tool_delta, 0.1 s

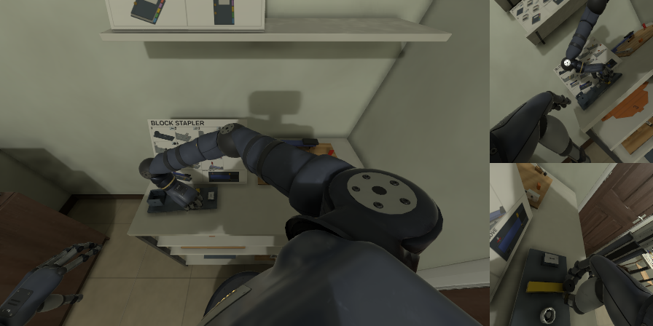R -210 622 315, 0 100 0, 92 0 -39, 18, tips 14 32 123, 23 65 125, 6 64 124, -10 40 63, -21 39 57. L -413 511 61, 7 91 42, -15 42 -89, 96, tips 15 12 123, 21 -106 124, 4 -106 125, -13 -107 122, -28 -104 102. Base. Head -41 49. Camera 1467, 0 76 65, 100 0 0

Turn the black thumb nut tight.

R500501500500500548485t501509497i499494499m500496499r500500497l501501499 L501500500 B500500500
